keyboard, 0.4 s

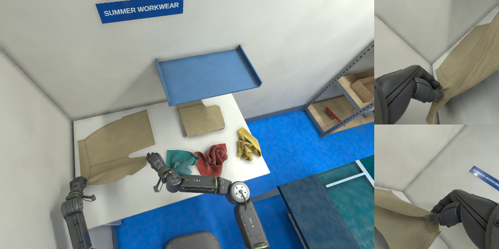R -141 975 308, -40 78 47, -51 -62 59, 0, tips 13 35 105, 18 47 107, 5 47 106, -11 39 102, -23 39 92. L -490 1101 212, -9 97 24, 32 26 -91, 0, tips 13 -33 105, 18 -45 106, 4 -44 106, -11 -39 103, -24 -40 92. Base. Camera 1214, 5 88 47, 100 -6 0

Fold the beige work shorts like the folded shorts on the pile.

R> f1 w1 L> f1 w1 B 51 -3 0.6
